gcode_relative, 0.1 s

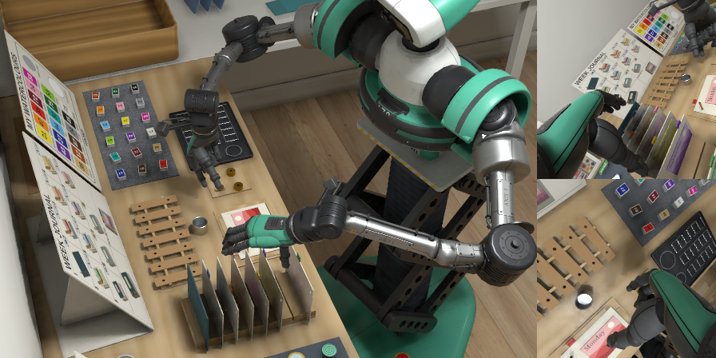R 439 -228 90, 3 60 -80, -10 -79 -60, 56, tips 15 -3 124, 15 93 127, 7 43 74, -10 40 66, -21 39 59. L 539 90 206, 12 -19 -98, -56 80 -22, 96, tips 15 12 123, 21 -106 124, 4 -106 125, -13 -107 122, -28 -104 102. Base. Camera 1242 1022 1553, -44 -56 -70, -79 61 1

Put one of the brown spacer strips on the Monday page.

T1 G91 G1 X4.3 Y-4.1 Z2.6 A-2.3 B-3.6 C6.4 S45.3
T1 M100 (thumb) 0.0 3.5 -4.3
T1 M100 (index) 0.0 -3.1 -4.5
